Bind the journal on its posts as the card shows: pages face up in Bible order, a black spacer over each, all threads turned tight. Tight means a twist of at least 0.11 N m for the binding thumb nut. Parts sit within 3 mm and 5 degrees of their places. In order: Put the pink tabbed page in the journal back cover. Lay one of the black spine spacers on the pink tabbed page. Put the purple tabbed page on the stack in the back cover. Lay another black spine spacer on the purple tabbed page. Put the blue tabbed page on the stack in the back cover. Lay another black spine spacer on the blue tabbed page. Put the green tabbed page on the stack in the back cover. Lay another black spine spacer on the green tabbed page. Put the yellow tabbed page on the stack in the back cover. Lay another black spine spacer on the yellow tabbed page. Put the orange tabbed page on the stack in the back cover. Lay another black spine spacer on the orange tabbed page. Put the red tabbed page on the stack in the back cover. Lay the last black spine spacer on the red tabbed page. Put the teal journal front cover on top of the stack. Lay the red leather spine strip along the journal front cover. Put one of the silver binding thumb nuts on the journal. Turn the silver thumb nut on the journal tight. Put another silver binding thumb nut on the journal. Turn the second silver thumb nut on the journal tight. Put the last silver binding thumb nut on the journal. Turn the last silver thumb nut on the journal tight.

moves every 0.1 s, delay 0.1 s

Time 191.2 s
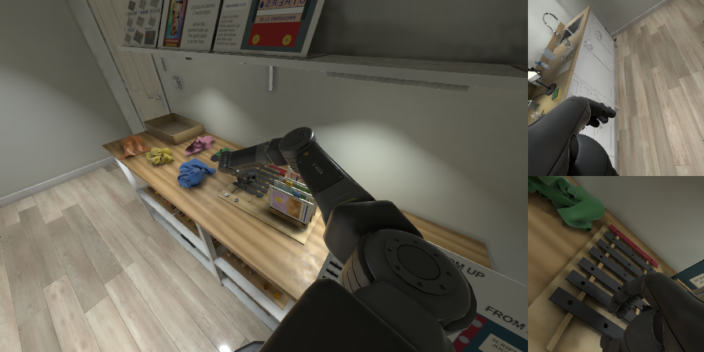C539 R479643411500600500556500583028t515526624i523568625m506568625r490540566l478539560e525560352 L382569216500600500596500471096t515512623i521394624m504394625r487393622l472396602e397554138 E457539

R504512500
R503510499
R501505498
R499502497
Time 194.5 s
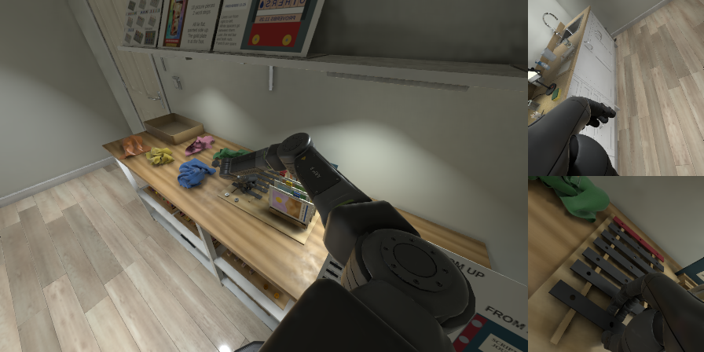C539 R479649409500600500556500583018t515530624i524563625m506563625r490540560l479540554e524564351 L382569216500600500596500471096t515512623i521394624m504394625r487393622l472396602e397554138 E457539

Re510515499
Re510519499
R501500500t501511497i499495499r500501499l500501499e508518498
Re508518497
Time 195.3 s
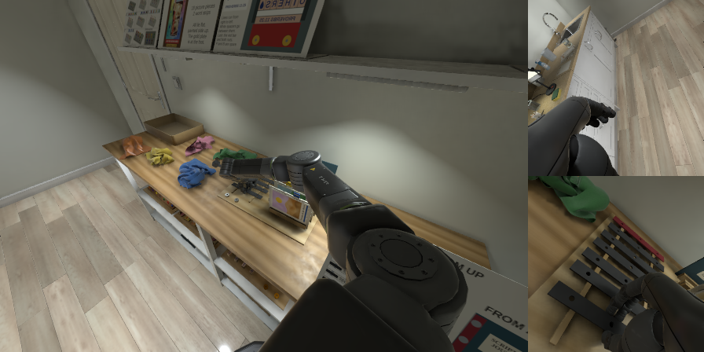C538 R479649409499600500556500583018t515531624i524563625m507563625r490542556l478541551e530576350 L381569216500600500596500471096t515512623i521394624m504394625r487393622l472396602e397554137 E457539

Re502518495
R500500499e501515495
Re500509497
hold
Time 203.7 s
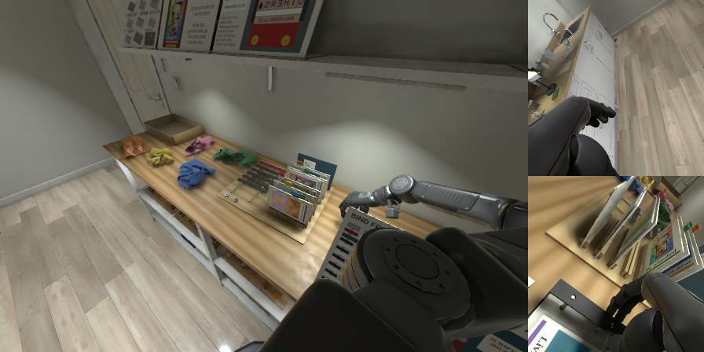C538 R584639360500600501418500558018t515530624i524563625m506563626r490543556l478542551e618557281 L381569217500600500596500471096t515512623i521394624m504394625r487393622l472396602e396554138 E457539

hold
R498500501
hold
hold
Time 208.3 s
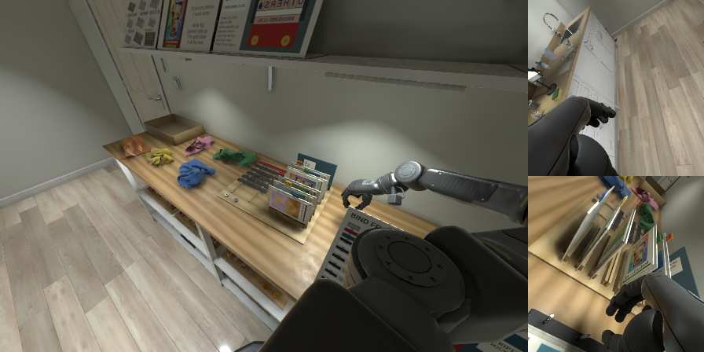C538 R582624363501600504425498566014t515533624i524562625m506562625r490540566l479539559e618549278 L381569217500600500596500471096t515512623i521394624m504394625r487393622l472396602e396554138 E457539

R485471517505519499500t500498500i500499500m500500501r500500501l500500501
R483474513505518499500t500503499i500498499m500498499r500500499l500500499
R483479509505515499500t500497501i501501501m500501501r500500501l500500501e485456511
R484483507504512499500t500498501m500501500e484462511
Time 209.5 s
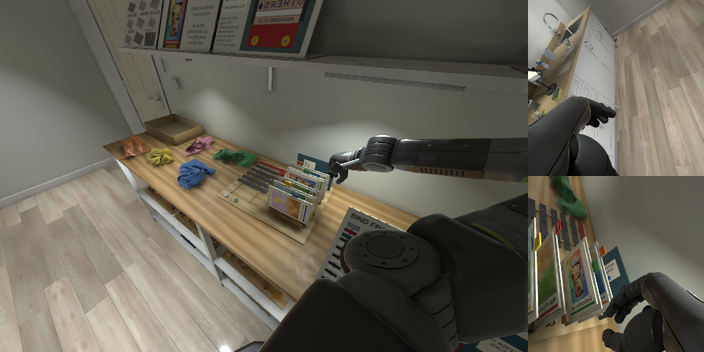C538 R563599374514597518479485597014t515533624i524562626m506562625r490540566l478539560e613531287 L381569217500600500596500471096t515512623i521394624m504394625r487393622l472396602e396554138 E457539

R486486506502507499500
R491490504501503499500
R496494502
hold
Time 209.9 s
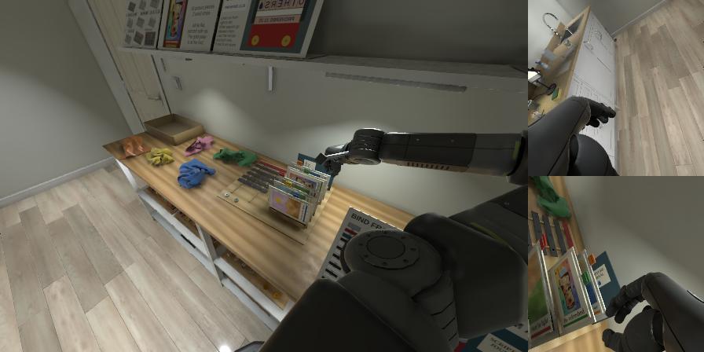C538 R560594376516597519485483597014t515533624i524562626m506562625r490540566l478539560e613532291 L381569217500600500596500471096t515512623i521394624m504394625r487393622l472396602e396554138 E457539

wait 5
R499500501
hold
hold
R499500501 B498500501
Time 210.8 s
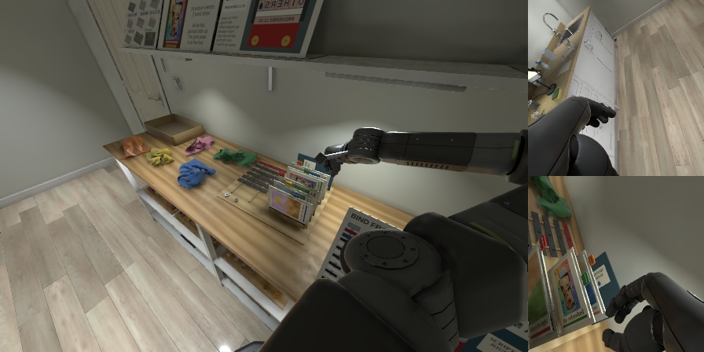C538 R560595376516597519485483597014t515533624i524562626m506562625r490540566l478539560e612532291 L381569217500600500596500471096t515512623i521394624m504394625r487393622l472396602e396554138 E457539

B493499502
B485499504
B476498507
B469497510
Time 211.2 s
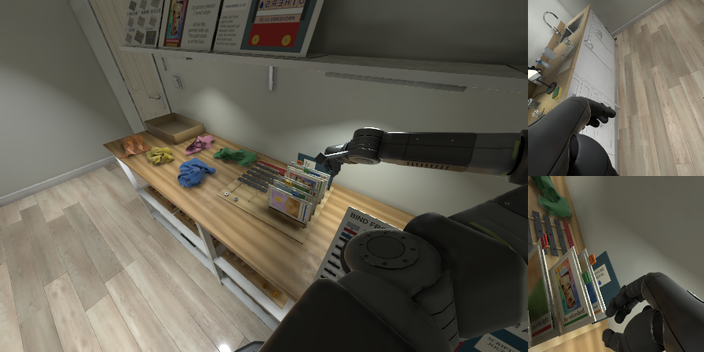C539 R560595375516597519485483597014t515533624i524562626m506562625r490540566l478539560e615532289 L382570216500600500596500471096t515512623i521394624m504394625r487393622l472396602e399554135 E457539

B462496512
B457496513
B452495514
B449495515
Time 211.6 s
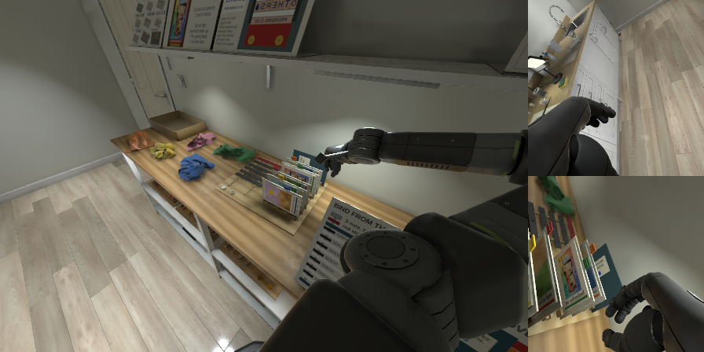C538 R560595376516597519485483597014t515533624i524562626m506562625r490540566l478539560e614532290 L381569216500600500596500471096t515512623i521394624m504394625r487393622l472396602e399554135 E457539

B446495516
B445494517
B445494517
B446494517
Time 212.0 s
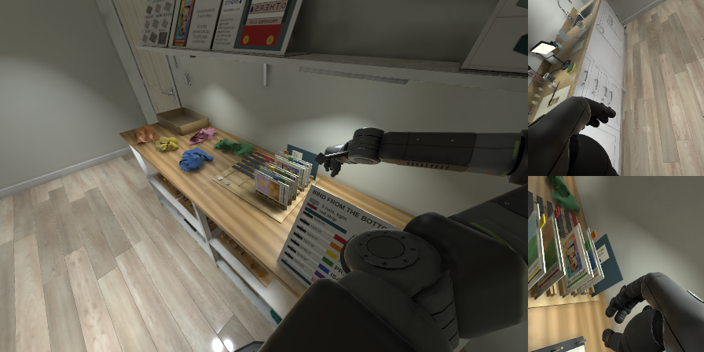C538 R560594376516597519485483597014t515533624i524562626m506562625r490540566l478539560e615532290 L381569216500600500596500471096t515512623i521394624m504394625r487393622l472396602e399554135 E457539

B448495516
B452495514
B456496513
B463496511
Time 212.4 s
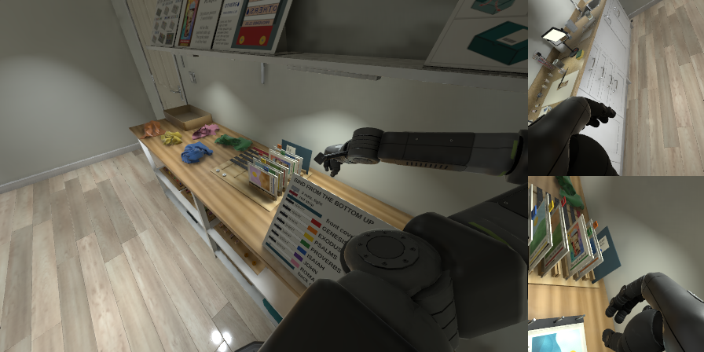C538 R560595376516597519485483597014t515533624i524562626m506562625r490540566l478539560e612532292 L381569217500600500596500471096t515512623i521394624m504394625r487393622l472396602e396554139 E457539

B469497509
B476498508
B484499505
B492499502
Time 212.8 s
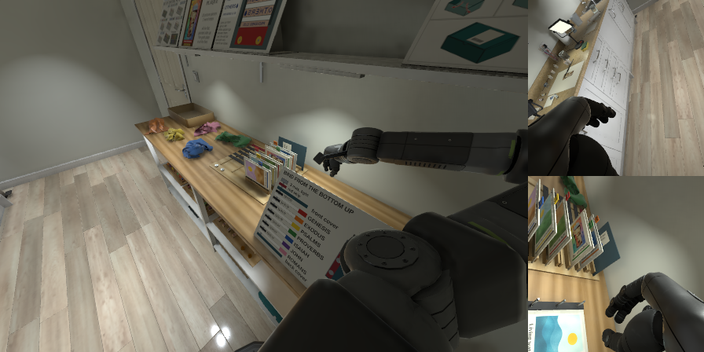C538 R559595376516597519485483597014t515533624i524562626m506562625r490540566l478539560e612532293 L381569217500600500596501471096t515512623i521394624m504394625r487393622l472396602e395554139 E457539

hold
hold
hold
hold
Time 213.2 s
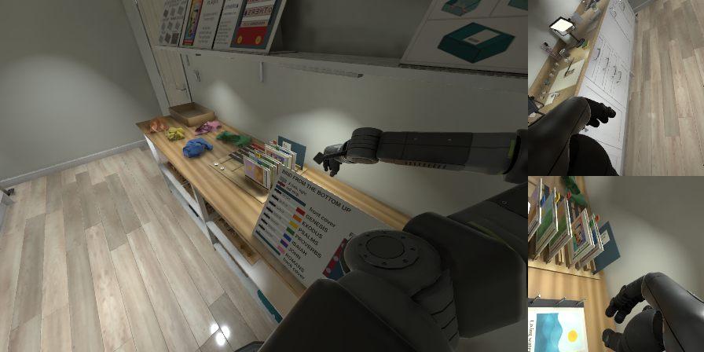C538 R559595376516597519485483597014t515533624i524562626m506562625r490540566l478539560e612532292 L381570217500600500596500471096t515512623i521394624m504394625r487393622l472396602e396554138 E457539

hold
hold
hold
hold
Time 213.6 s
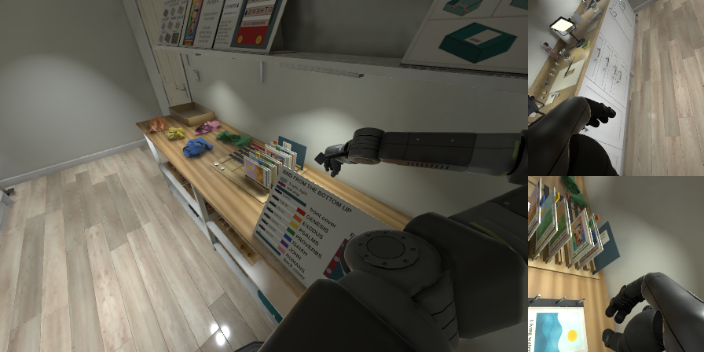C538 R560595376516597519485483597014t515533624i524562626m506562625r490540566l478539560e612532291 L381569216500600500596500471096t515512623i521394624m504394625r487393622l472396602e396554138 E457539

hold
Re504511498
R500499500e507521497
Re508528498
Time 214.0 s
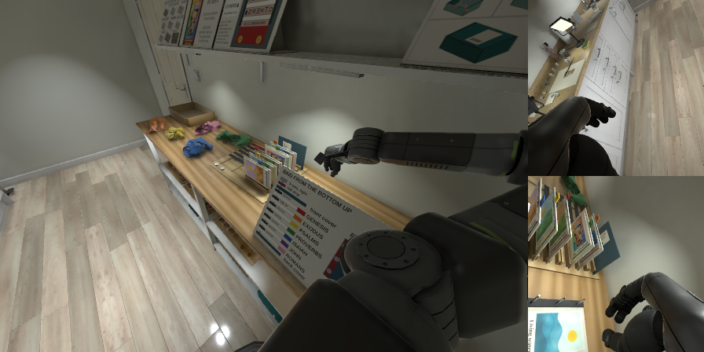C538 R560595376516597519485483597014t515533624i524562626m506562625r490540566l478539560e613533291 L381569217500600500596500471096t515512623i521394624m504394625r487393622l472396602e396554138 E457539

Re506529500
Re505528500
Re504527500
Re503527500
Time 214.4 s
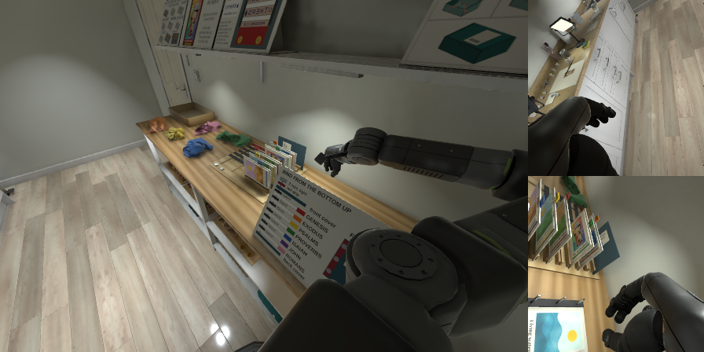C538 R560595376516597519485483597014t515533624i524562626m506562625r490540566l478539560e615545291 L381570217500600500596500471096t515512623i521394624m504394625r487393622l472396602e396554138 E457539

Re502525500
Re501526501 L499500500
Re501524501
hold
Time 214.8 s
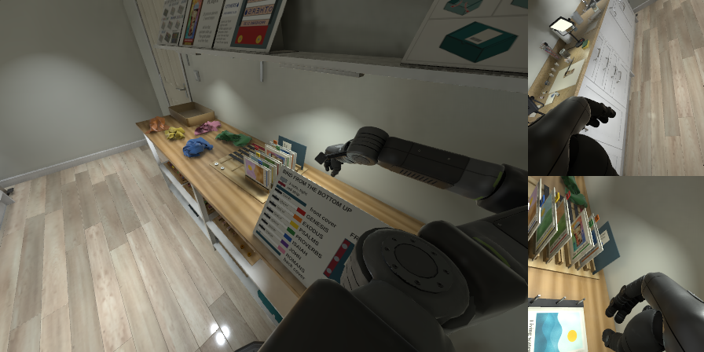C538 R560594376516597519485483597014t515533624i524562626m506562625r490540566l478539560e616555291 L381569217500600500596500471096t515512623i521394624m504394625r487393622l472396602e396554138 E457539

hold
hold
R494499504500501500500
R487498508500502500500
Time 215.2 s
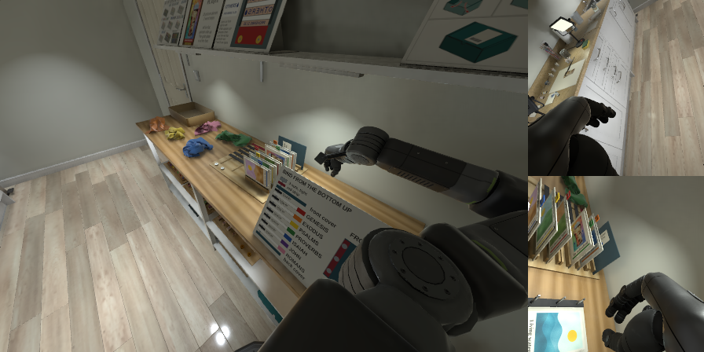C538 R560594376516597519485483597014t515533624i524562626m506562625r490540566l478539560e616558292 L381569216500600500596500471096t515512623i521394624m504394625r487393622l472396602e396554138 E457539

R477497517499506500500
R469496524498511501500
R461496529497515501500
R457497531497517501500
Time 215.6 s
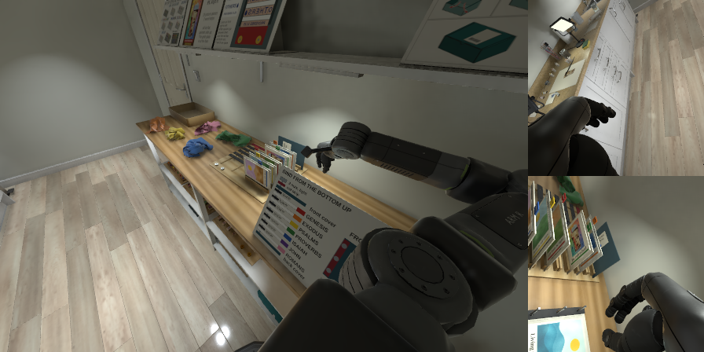C538 R550593383516597516496485599014t515533624i524562626m506562625r490540566l478539560e608556312 L381569217500600500596500471096t515512623i521394624m504394625r487393622l472396602e396554138 E457539

R455498532497518501500
R454499531497519501500
R453501530497519501500
R452503530497519500500e438495546 Le501500500
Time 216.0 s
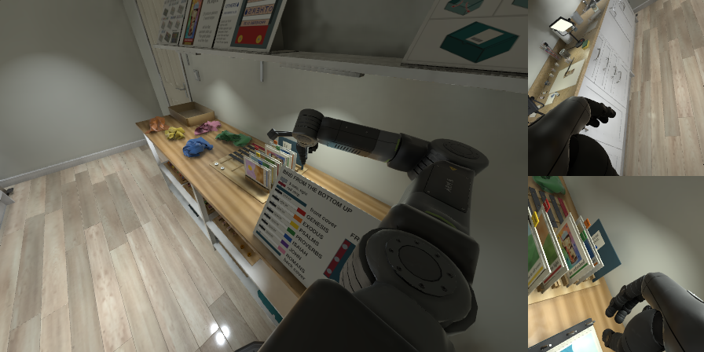C538 R535593393517598508518489598014t515533624i524562626m506562625r490540566l478539560e593556330 L381569216500600500596500471096t515512623i521394624m504394625r487393622l472396602e396554138 E457539

R452503530497519500500
R452502530498519501500
R453504528498518501500
R454505528498518501500
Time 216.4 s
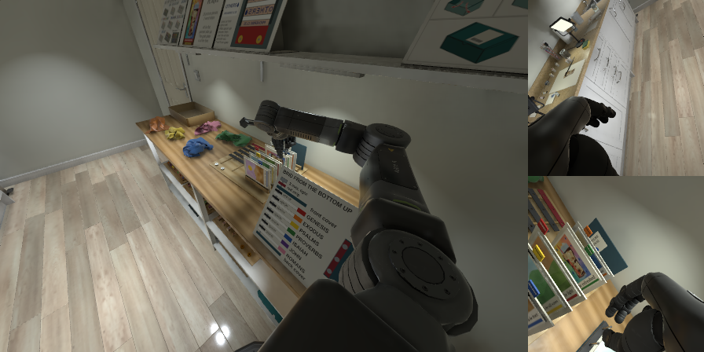C538 R517595405517598498544494590014t515533624i524562626m506562625r490540566l478539560e567554347 L381569216500600500596500471096t515512623i521394624m504394625r487393622l472396602e397554137 E457539

R456507526498518501500
R460511524498517501500
R471518517499512501500
R483522510500507500500
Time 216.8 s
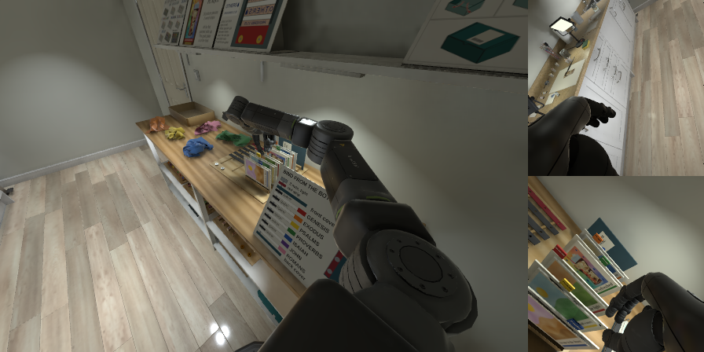C539 R499598415514598490565498576014t515533624i524562626m506562625r490540566l478539560e538555353 L381569216500600500596500471096t515512623i521394624m504394625r487393622l472396602e397554137 E457539

R494520505500503500500
R499514502
hold
hold
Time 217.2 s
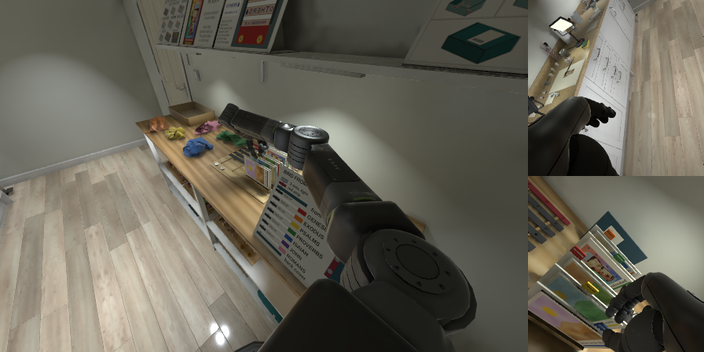C539 R494605418514598488570499572014t515533624i524562626m506562625r490540566l478539560e529558352 L381570216500600500596500471096t515512623i521394624m504394625r487393622l472396602e397554137 E457539

R501499500
Re501497500
hold
hold
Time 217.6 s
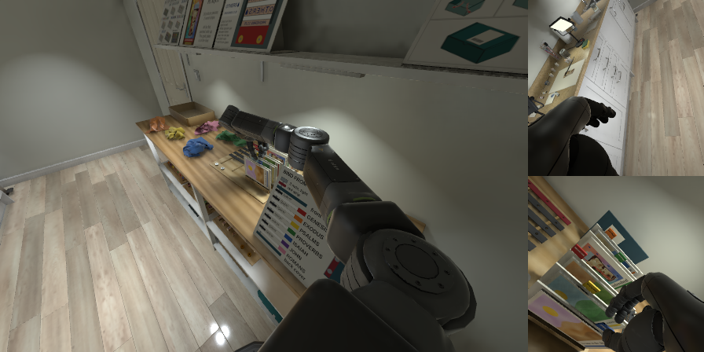C539 R494606418514598488570499572014t515533624i524562626m506562625r490540566l478539560e529559352 L381570216500600500596500471096t515512623i521394624m504394625r487393622l472396602e397554137 E457539

hold
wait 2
R502499499
hold
R502499499
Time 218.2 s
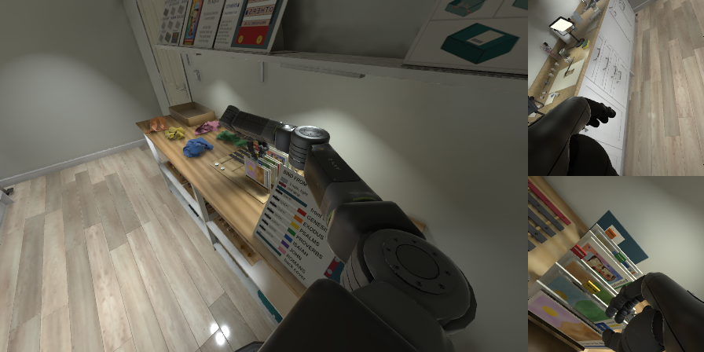C538 R494606418514598488570499572014t515533624i524562626m506562625r490540566l478539560e529558352 L381570216500600500596500471096t515512623i521394624m504394625r487393622l472396602e397554137 E457539

hold
hold
hold
R499506500
R499513500
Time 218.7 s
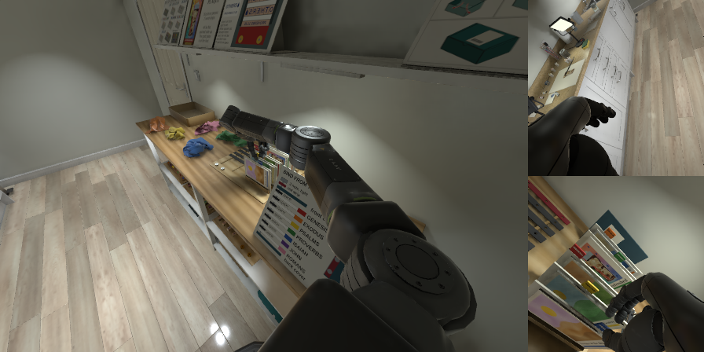C538 R495606418513598488570499572014t515533624i524562626m506562625r490540566l478539560e530558352 L381570216500600500596500471096t515512623i521394624m504394625r487393622l472396602e397554137 E457539

R499521500501501500500
R499524501
R500522500
R500515500
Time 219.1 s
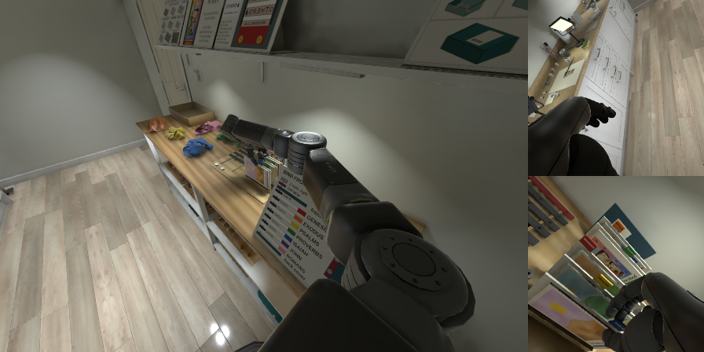C538 R494615418513598489570498571014t515533624i524562626m506562625r490540566l478539560e528562352 L381570216500600500596500471096t515512623i521394624m504394625r487393622l472396602e397554137 E457539

R500507500
hold
hold
Rt500502500i500497500m500497500
Rt500505500i500494500m500495500
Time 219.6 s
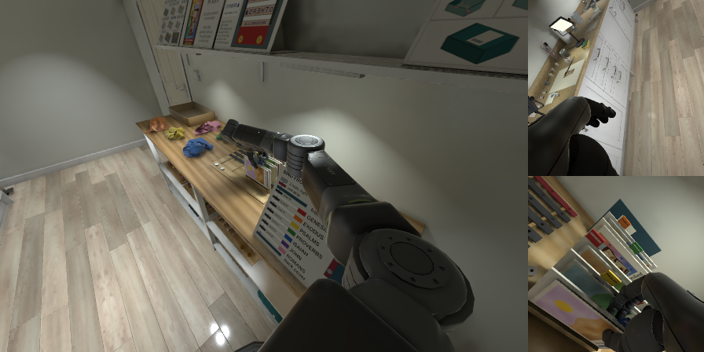C538 R494618418513599489570498571014t515533624i524562626m506562625r490540566l478539560e528564352 L381570216500600500596500471096t515512623i521394624m504394625r487393622l472396602e397554137 E457539

hold
Rt500504500i500494500m500495500
Rt500504500i500497500m500495500
Rt500504500i500499499m500499500
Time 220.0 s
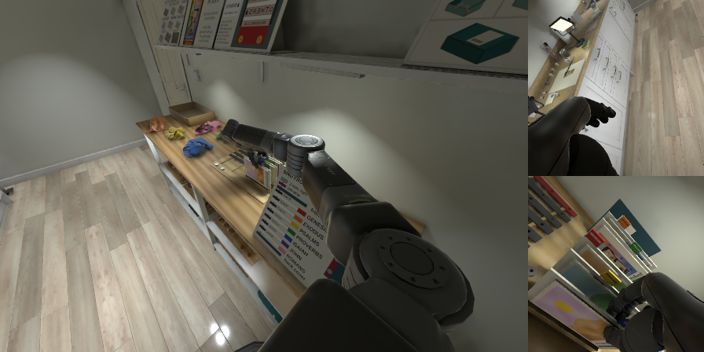C539 R494618418513599489570498571004t515537624i524556626m506556626r490540566l478539560e528564352 L381570216500600500596500471096t515512623i521394624m504394625r487393622l472396602e397554137 E457539

Rt500503499i499496499m500498499
Rt501510496i498492497m499495497r500500498l501500498
Rt502517493i497488496m499490495r500500497
Rt502518492m499490495l501500497
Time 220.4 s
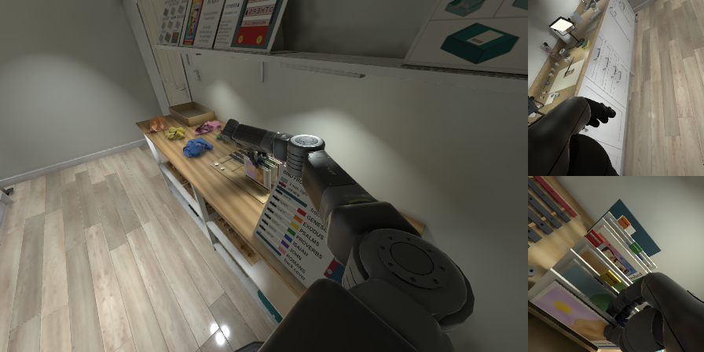C539 R494618418513599489570498571001t515539624i523555626m506555625r490540564l479539558e528564352 L381570216500600500596500471096t515512623i521394624m504394625r487393622l472396602e397554137 E457539

Rt502518492i498488495r500500497l501500497
Rr500500497
Rt502518493r500500497l500500498
Ri497489496r500500497l500500498
hold
Rr500501497l500501498
R500495499
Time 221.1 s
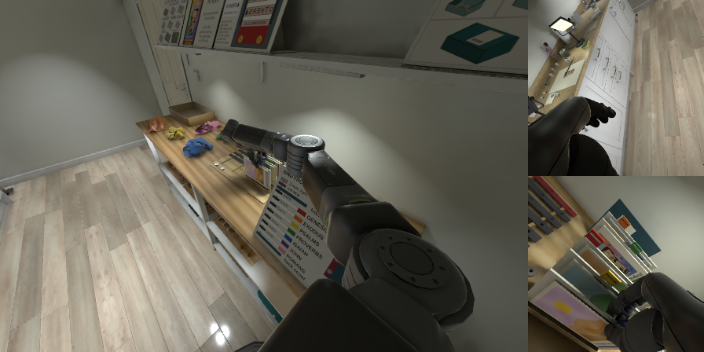C539 R494618418513599489570498571000t515539624i524554626m506555625r490540559l479539554e528564352 L381570216500600500596500471096t515512623i521394624m504394625r487393622l472396602e397554137 E457539

R501490498500500501500
R503479496500501504500r500501498l500501498
R506466492501503508500e523483504 L501499498
R510464489501504512500
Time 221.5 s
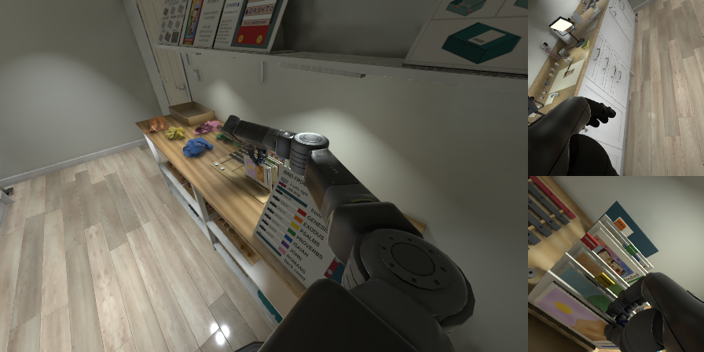C539 R494613417510599489571500571000t515539624i524554626m506555625r490541557l478541552e530563352 L381570216500600500596500471096t515512623i521394624m504394625r487393622l472396602e397554137 E457539

R514471485501506515500r499501499l500501499
R515479484502507517500
R516486484502507518500
R516490484502506519500
